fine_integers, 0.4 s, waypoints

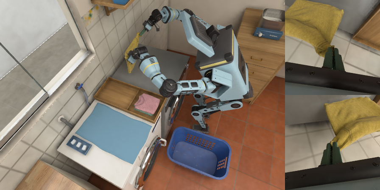R 714 -148 1093, 63 31 -71, -21 95 23, 4. L 717 166 1094, 64 -31 -70, 21 95 -23, 4. Base. Camera 244 1070 2023, 24 -53 -82, -95 -28 -10
71367,-14848,109267,-1494,23869,3745,351,71675,16561,109402,1437,23738,-3777,368,0,0,0

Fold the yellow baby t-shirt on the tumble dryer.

68677,-14809,105068,-1096,25119,3544,321,68929,16467,105289,1152,24990,-3572,0,-39,-19,0
